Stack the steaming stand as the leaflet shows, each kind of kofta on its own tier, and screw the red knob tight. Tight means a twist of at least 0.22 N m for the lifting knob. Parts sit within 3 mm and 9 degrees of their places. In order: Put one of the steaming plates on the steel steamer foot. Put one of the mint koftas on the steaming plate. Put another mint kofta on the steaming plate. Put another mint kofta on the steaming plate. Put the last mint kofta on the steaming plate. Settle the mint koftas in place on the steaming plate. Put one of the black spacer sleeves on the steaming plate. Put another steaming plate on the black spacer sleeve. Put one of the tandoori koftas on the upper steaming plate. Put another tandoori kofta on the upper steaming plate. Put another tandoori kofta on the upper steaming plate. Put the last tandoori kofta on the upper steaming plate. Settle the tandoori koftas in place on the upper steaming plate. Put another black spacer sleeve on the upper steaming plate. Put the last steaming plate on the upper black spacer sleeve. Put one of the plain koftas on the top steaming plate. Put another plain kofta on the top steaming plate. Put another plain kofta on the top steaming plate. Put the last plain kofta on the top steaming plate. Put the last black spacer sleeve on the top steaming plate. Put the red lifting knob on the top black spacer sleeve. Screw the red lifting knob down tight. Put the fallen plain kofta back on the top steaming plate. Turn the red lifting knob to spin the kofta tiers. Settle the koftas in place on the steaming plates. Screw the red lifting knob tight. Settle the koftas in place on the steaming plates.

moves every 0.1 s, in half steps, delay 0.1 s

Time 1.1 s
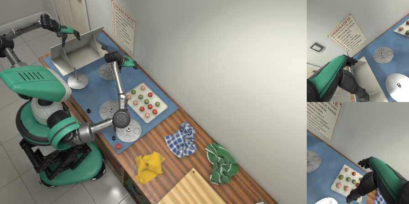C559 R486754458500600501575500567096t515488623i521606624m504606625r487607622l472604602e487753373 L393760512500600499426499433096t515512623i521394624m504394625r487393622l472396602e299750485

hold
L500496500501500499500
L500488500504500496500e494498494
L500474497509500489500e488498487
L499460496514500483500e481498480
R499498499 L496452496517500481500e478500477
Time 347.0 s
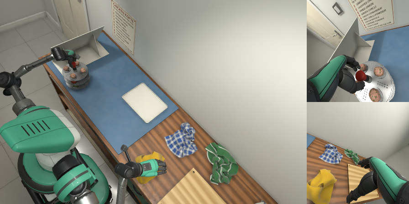C559 R529762311523597507593476528096t515488623i521606624m504606625r487607622l472604602e486769231 L396784486501600501500501400040t515481625i523426625m506426625r490460564l478460558e322767429

L499500499499500501500t500499500i500504500m500505500
L499500499500504500500t500501500i500504500m500504500
L500500500500518500500t500497499i501500500m500501500
L500500500500534500500t500491499i500501500m500502499r500500499l500500499
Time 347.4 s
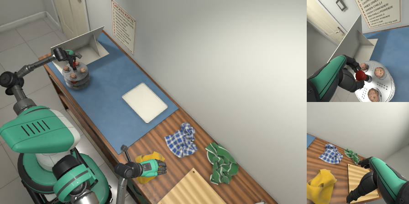C559 R529761311523597507593476527096t515488623i521606624m504606625r487607622l472604602e486769231 L396784486500600500504500400031t515478625i523431625m506432625r490460566l479461560e323768430

L500500500500560500500t500486497i500503499m500504498r500500497l500500497e463478464
L499500499500580500500i499504499m500505498l501500497
L500500500500592500500t500486497i499505499m500506498r500500497
L499500501501594499500t500488497r500500497l501499497
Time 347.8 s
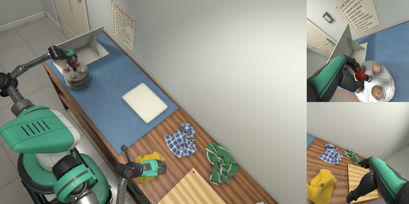C559 R529761311523597507593476528096t515488623i521606624m504606625r487607622l472604602e486769231 L396784486500600500467500405028t516475624i524431625m506432625r490460564l479461557e317764424

L499498501501596499500t499487497i499507499m500508498
L500498500501594499500r500500497
L501498501501594499500r499500497l500500498
L499498501500594500500
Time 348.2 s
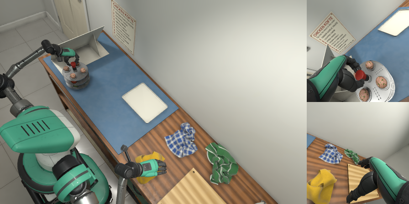C559 R529762311523597507593476528096t515488623i521606624m504606625r487607622l472604602e486769231 L396784486500600500417500444028t516475624i523432625m506432625r491460560l479460555e315764422

L499498501500596500500r500499497l500500498
L499498501500592500500
L500498500500576500500
L500498500500554500500t499490498i500504499m500506498l500499499
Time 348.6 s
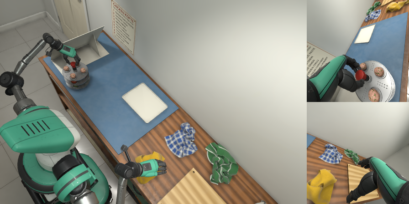C559 R529761311523597507593476528096t515488623i521606624m504606625r487607622l472604602e486769231 L396784486500600500400500506028t516475624i523432626m506432626r490459557l479460552e325769431

L500498500500520500500t500497499i500501499m500502499l500499500
L500498500500488500500t500501500i500499500m500499500r500500501l500500501
L499498499499450501500t500501500i500499500m500498500
L499500499499422501500t500501500i500498500m500498500
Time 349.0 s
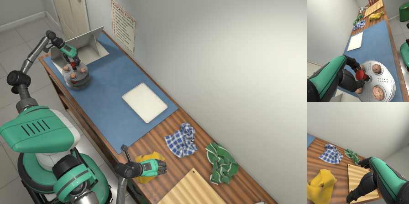C559 R529761311523597507593476528096t515488623i521606624m504606625r487607622l472604602e486769231 L396784486501600500403501524030t516476624i524431625m506432626r491459557l479459552e330771434

L499500499500406500500t500502500i500497500m500497500
L500500500499402499500t500505500i499494500m500495500r500501501l500501501e443472446
L501500499499402499500i500496500r500501504l500501503
L501500499499402499500t499503500l500501504
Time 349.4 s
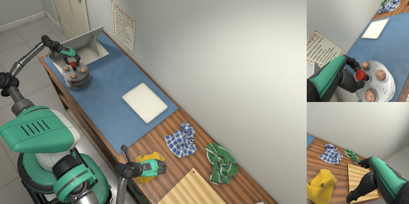C559 R529761311523597507593476528096t515488623i521606624m504606625r487607622l472604602e486768231 L395784486499600500406499466036t516478625i524427625m506428626r491459558l479460553e318765425

L500502500500404500500r500501503
L500500500500404500500r500500502l501500504
L500498500500404500500r500500502l500500502
L500498500500406500500l500500502
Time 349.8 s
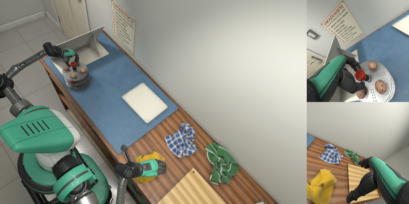C559 R529761311523597507593476527096t515488623i521606624m504606625r487607622l472604602e486768231 L395784486500600499447500415041t515481625i524425625m506425626r491461562l479461557e315762421

L501500501500420500500r499500502l500500501
L501500501500440500500t500497500i500503500m500504500r499499503
L500500500500466500500t500495500i500505500m500506500
L499500499499488501500t500495500i500505500
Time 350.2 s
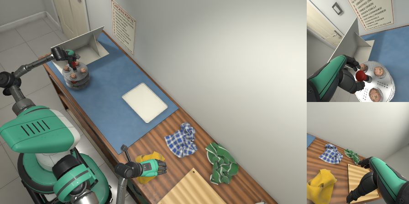C559 R529762311523597507593476528096t515488623i521606624m504606625r487607622l472604602e486768231 L396784486501600501499501400040t515481625i524426625m506426626r490460565l479461559e322767428

L499500499499500501500t500495500i500505500m500505500
L499500499499506501500t500498500i500501500m500501500
L500500500500518500500t500494499i500501500m500502499r500500499l500500499
L500502500500534500500t500489497i499504499m500505498r500500497l501500497
